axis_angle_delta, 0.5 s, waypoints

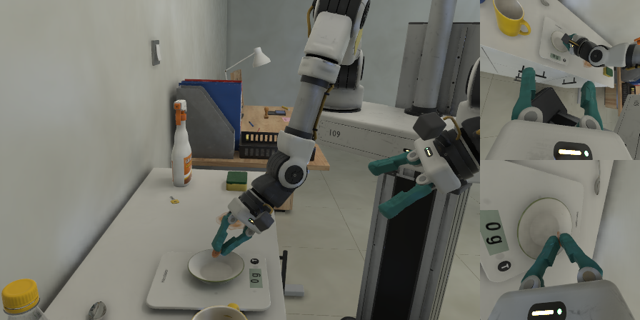R 510 -112 77, 62 -25 -74, 69 -28 67, 1. L 422 143 260, 32 -73 -61, -70 -62 37, 72. Camera 919 363 464, -65 -69 -32, -73 68 3

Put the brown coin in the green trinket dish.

right position: 0.4 0.4 -1.1; rotation: 0.80 -0.57 0.17 0.3; gripper: 0.0
left position: 0.0 0.0 0.0
